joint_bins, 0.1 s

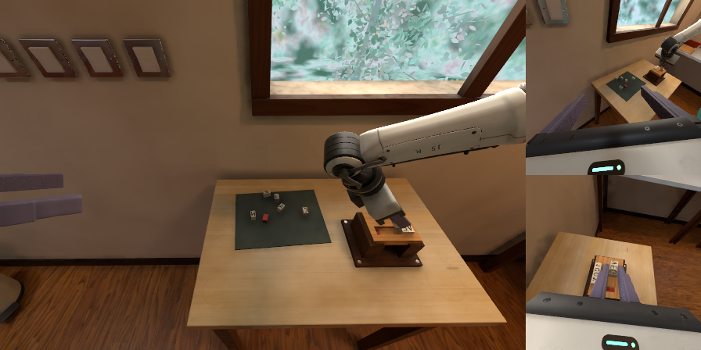R joints 109 31 -127 108 -95 102 163, 416 -331 941, -2 -70 -72, -100 2 0, 21. L joints -10 51 48 131 -74 86 -4, 376 293 1108, 56 -65 -50, -61 -74 28, 128. Torso joints 375. Base. Camera 152 -4 1348, 72 -3 -70, -4 -100 0

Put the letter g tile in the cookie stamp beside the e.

124 128 127 127 125 126 129 24 128 128 128 128 128 128 128 255 128 128 128 128
